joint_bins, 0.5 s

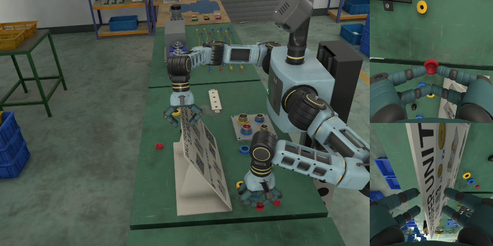R joints 99 -5 -78 62 100 -88 -112, 468 148 233, -1 29 -96, -100 -3 0, 39, tips 19 -28 112, 19 28 112, -19 27 112, -19 -28 112. L joints 112 122 -102 140 -92 103 24, 251 417 120, 0 0 -100, 100 9 0, 15, tips 19 15 109, 19 -16 109, -19 -5 107, -19 5 107. Torso joints 686. Base. Camera 435 1103 889, 3 -83 -56, -100 1 -6

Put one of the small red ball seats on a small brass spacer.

143 117 140 101 132 111 119 91 128 128 128 128 128 128 128 128 128 128 128 128 128 128 128 128 128 128 128 0 128 128 128 128 128 128 128 128 128 128 128 128 128 128 128 128
